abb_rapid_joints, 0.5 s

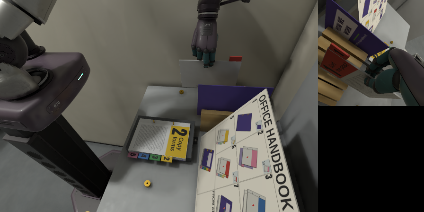R joints -59 62 -44 68 16 75 114, 540 271 233, -1 18 -98, -1 -98 -18, 0, tips 15 40 125, 23 54 125, 7 54 126, -10 42 56, -22 42 51. Torso joints 804. Base. Camera 535 -267 586, -25 64 -72, 97 22 -13
MoveAbsJ [-59.1,61.7,-43.7,68.3,15.7,74.7,113.7], vmax, fine, tool0;
g_MoveTo 0.0;
Set_thumb [15.1,39.7,124.7];
Set_index [23.5,54.2,125.3];
Set_middle [7.4,53.6,125.6];
Set_ring [-9.8,42.2,56.2];
Set_little [-22.0,41.6,51.0];
Set_torso [803.6];
Set_base [0.0,0.0,0.0];

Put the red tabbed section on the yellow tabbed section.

MoveAbsJ [-70.1,41.5,-42.1,103.1,19.1,61.8,110.6], vmax, fine, tool0;
Set_thumb [16.6,55.6,118.9];
Set_index [21.7,47.2,122.3];
Set_middle [6.1,46.5,122.4];
Set_ring [-10.0,41.7,56.8];
Set_little [-21.7,41.7,51.0];
